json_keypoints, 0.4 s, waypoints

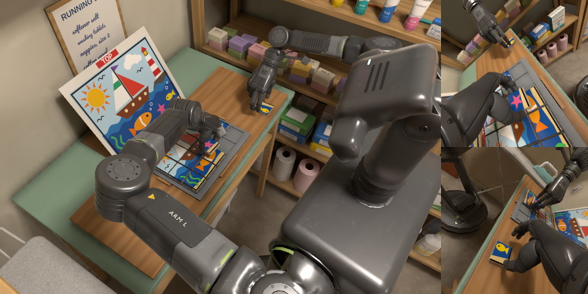R 420 -390 68, 1 0 -100, -7 100 0, 60, tips 15 9 125, 24 84 125, 6 84 125, -10 40 66, -21 39 60. L 442 -126 77, -2 12 -99, -12 98 12, 48, tips 15 -14 124, 24 -77 125, 6 -77 125, -10 -42 56, -22 -41 51. Base. Camera 17 349 911, 37 -47 -80, -78 -63 1
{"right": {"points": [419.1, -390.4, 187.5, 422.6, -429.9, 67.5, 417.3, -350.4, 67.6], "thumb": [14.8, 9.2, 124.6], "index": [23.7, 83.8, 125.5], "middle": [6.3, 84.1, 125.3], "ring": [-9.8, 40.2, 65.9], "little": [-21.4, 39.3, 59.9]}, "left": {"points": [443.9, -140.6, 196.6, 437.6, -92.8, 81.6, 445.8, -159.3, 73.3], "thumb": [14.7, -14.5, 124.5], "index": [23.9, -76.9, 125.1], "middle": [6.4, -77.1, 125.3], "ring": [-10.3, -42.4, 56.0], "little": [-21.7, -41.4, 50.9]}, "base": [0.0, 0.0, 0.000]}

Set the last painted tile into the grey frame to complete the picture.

{"right": {"points": [413.1, -405.8, 185.7, 418.5, -445.7, 65.8, 407.5, -366.2, 65.7], "thumb": [14.9, 8.4, 124.6], "index": [23.7, 84.2, 125.5], "middle": [6.3, 84.3, 125.3], "ring": [-9.8, 40.2, 65.4], "little": [-21.0, 38.4, 59.1]}, "left": {"points": [422.3, -195.8, 190.9, 417.5, -154.0, 75.4, 423.1, -206.5, 68.4], "thumb": [15.1, -26.0, 122.4], "index": [23.5, -71.3, 124.4], "middle": [6.6, -70.3, 123.4], "ring": [-10.6, -42.7, 55.8], "little": [-21.3, -41.4, 50.8]}, "base": [-0.1, -0.2, 0.000]}
